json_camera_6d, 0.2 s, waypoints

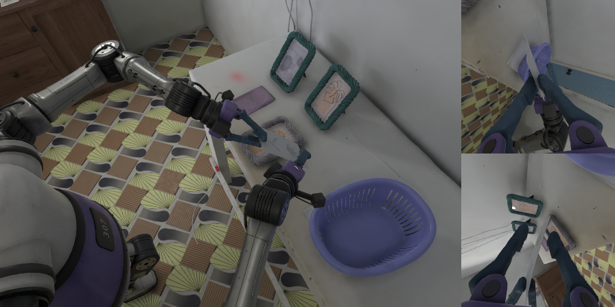R 166 22 793, 45 -37 81, -46 68 57, 36. L 73 -36 793, 88 44 19, 46 -68 -57, 1. Camera 865, -11 -57 -81
{"right": {"position": [0.166, 0.022, 0.793], "rotation": [0.764, 0.631, -0.134, -0.463, 0.681, 0.568], "gripper": 0.036}, "left": {"position": [0.073, -0.036, 0.793], "rotation": [0.122, -0.584, 0.802, 0.461, -0.683, -0.567], "gripper": 0.001}}

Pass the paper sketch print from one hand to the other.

{"right": {"position": [0.159, 0.029, 0.779], "rotation": [0.764, 0.632, -0.134, -0.463, 0.680, 0.568], "gripper": 0.036}, "left": {"position": [0.073, -0.036, 0.793], "rotation": [0.121, -0.585, 0.802, 0.459, -0.683, -0.568], "gripper": 0.000}}
